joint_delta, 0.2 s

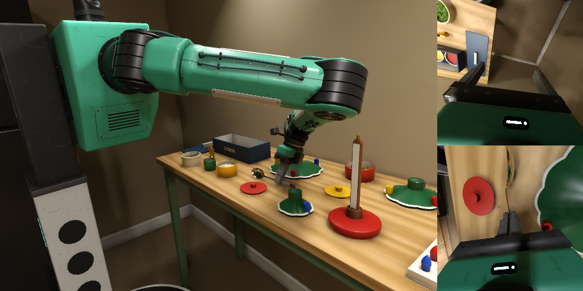R joints 70 55 -95 99 -82 73 -60, 490 -274 20, -30 24 -92, 95 20 -25, 5. L joints 127 78 -116 104 100 -98 26, 498 498 330, 0 0 -100, 0 100 0, 110. Torso joints 687. Base. Camera -183 -828 393, 59 77 -27, 78 -63 -9

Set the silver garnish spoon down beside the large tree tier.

R498498498500495498504508 L500499500499501500500500 B500500500
